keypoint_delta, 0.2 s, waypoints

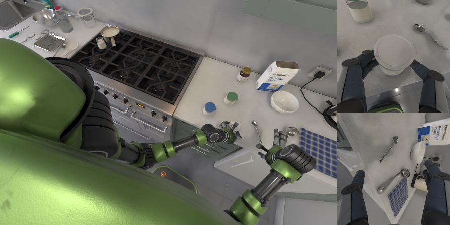R 507 707 194, 40 65 65, 34 -76 55, 126, tips 0 -75 146, 12 74 147, -12 74 147. L 374 789 307, 55 61 56, 72 0 -70, 54, tips 0 35 145, 12 -35 147, -12 -37 146. Camera 824, 0 89 47, 100 0 0

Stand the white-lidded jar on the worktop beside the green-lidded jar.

R500500500i500500500m500500500 L499489501489500509511500489t500482496i500514497m500515498
